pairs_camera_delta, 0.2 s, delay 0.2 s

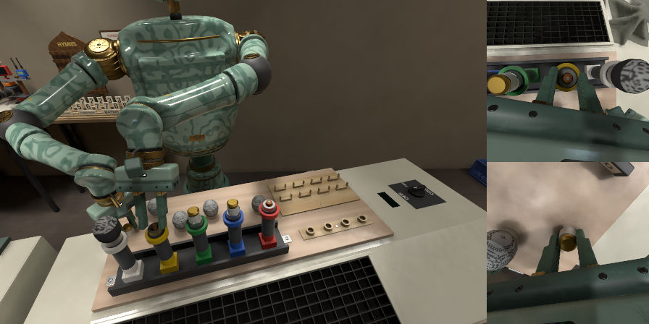R -336 192 631, 4 81 58, -52 51 -68, 24. L -188 126 453, 2 99 17, -100 2 4, 30. Base. Camera 523, -4 -82 -58

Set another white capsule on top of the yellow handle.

R: position x=+0 y=-3 z=-2 grip=-24 | L: position x=+14 y=-27 z=+17 rotation rx=+3.0 ry=+1.6 rz=+0.6 | base forward=+0 left=+0 turn_left=+0.0
